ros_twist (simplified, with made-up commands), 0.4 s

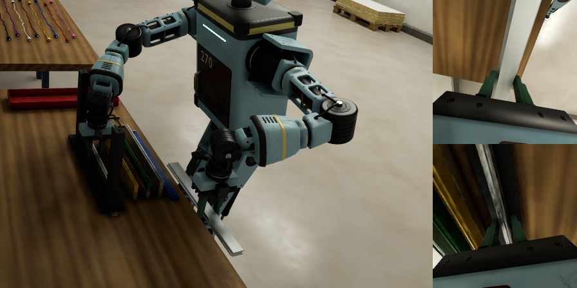R 498 2 69, -1 -1 -100, 100 0 -1, 26. L 339 529 206, 0 0 -100, -100 -2 0, 38. Base. Camera 889 1297 946, -49 -72 -49, -87 46 20

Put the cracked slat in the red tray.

right_twist: {linear: {x: -0.002, y: 0.001, z: -0.002}, angular: {x: 0.00, y: 0.00, z: 0.00}}
right_gripper: {position: 0.000}
left_twist: {linear: {x: 0.000, y: 0.000, z: 0.000}, angular: {x: 0.00, y: 0.00, z: 0.00}}
left_gripper: {position: 0.000}
cmd_vel: {linear: {x: 0.000, y: 0.000}, angular: {z: 0.000}}
